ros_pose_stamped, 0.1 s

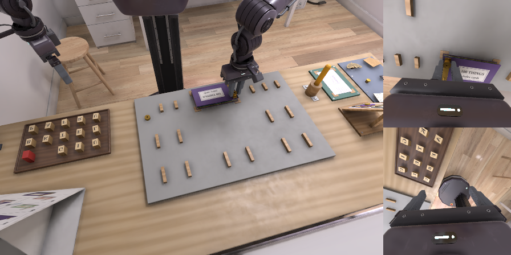R 350 -284 184, 0 0 -100, -76 -65 0, 110. L 352 284 55, 0 0 -100, 29 -96 0, 19. Base. Camera 871 122 629, -54 0 -84, 3 100 -2
right_pose: {position: {x: 0.3498, y: -0.2844, z: 0.1836}, orientation: {x: 0.907, y: -0.421, z: -0.002, w: 0.002}}
right_gripper: {position: 0.1100}
left_pose: {position: {x: 0.3519, y: 0.2840, z: 0.0551}, orientation: {x: 0.989, y: 0.146, z: 0.000, w: 0.000}}
left_gripper: {position: 0.0189}
base: {forward: 0.0000, left: 0.0000, turn_left: 0.000}

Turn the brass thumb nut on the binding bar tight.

right_pose: {position: {x: 0.3497, y: -0.2844, z: 0.1836}, orientation: {x: 0.907, y: -0.421, z: -0.002, w: 0.001}}
left_pose: {position: {x: 0.3516, y: 0.2838, z: 0.0555}, orientation: {x: 0.996, y: -0.088, z: -0.001, w: 0.000}}
left_gripper: {position: 0.0140}
base: {forward: -0.0001, left: 0.0001, turn_left: 0.000}
